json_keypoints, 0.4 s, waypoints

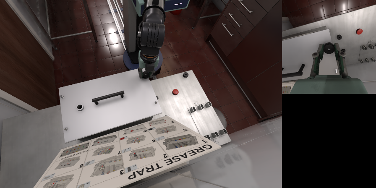R 610 -252 207, 0 0 -100, 20 98 0, 32. Camera 931 -418 767, -38 19 -91, 32 95 6
{"arm": {"points": [610.5, -251.2, 327.0, 605.2, -276.9, 207.1, 615.6, -226.2, 206.9]}}

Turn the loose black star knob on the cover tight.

{"arm": {"points": [610.4, -251.1, 329.0, 602.8, -286.6, 209.1, 617.9, -216.3, 208.9]}}
